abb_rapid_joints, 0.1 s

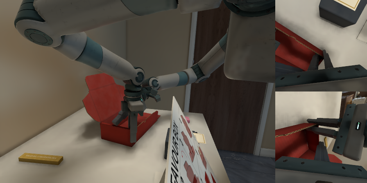R joints 45 35 -77 107 73 -29 64, 520 58 95, 14 85 -51, 8 50 86, 0. L joints 83 18 -121 115 67 -64 -24, 442 47 40, 1 0 -100, -78 62 -1, 18. Torso joints 815. Base. Camera 55 575 393, 55 -80 -23, -82 -57 2
T_ROB_R: MoveAbsJ [44.6,35.4,-77.4,106.5,73.1,-28.6,63.8], vmax, fine, tool0;
T_ROB_R: g_MoveTo 0.0;
T_ROB_L: MoveAbsJ [82.6,17.7,-120.9,114.9,67.2,-63.8,-23.9], vmax, fine, tool0;
T_ROB_L: g_MoveTo 18.5;
Set_torso [814.9];
Set_base [0.0,0.0,0.0];

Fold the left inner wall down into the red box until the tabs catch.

T_ROB_R: MoveAbsJ [43.9,34.8,-78.2,104.1,74.4,-27.5,61.2], vmax, fine, tool0;
T_ROB_L: MoveAbsJ [82.7,17.8,-120.8,114.7,67.8,-63.6,-24.6], vmax, fine, tool0;
T_ROB_L: g_MoveTo 13.9;
Set_base [0.0,-0.1,0.0];
